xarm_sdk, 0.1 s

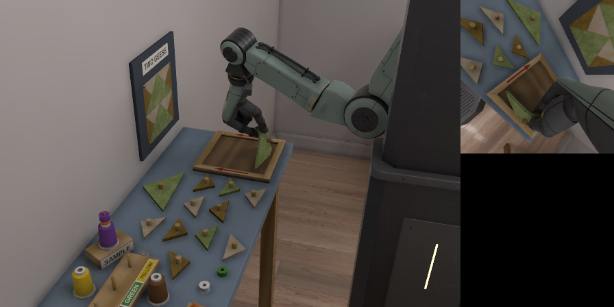R 251 416 944, 32 -59 -74, 3 79 -61, 0, tips 20 43 149, 22 66 151, 8 54 76, -14 51 68. Base. Camera -932 167 1603, 82 23 -52, 27 -96 -1
arm.set_servo_cartesian([251.5, 416.3, 944.2, -140.5, 15.5, -169.4])
arm.set_gripper_position(0)
arm.move_thumb(19.6, 43.1, 148.9)
arm.move_index(21.8, 65.8, 150.8)
arm.move_middle(8.3, 54.2, 75.8)
arm.move_ring(-13.6, 51.5, 67.6)
base.move(0.0, 0.0, 0.0)

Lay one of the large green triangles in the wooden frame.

arm.set_servo_cartesian([251.1, 418.3, 941.2, -140.0, 15.6, -168.8])
arm.move_thumb(20.6, 51.2, 146.8)
arm.move_index(23.1, 57.6, 148.3)
arm.move_middle(8.3, 53.4, 76.3)
arm.move_ring(-13.5, 50.7, 68.2)
base.move(0.1, 0.0, 0.0)
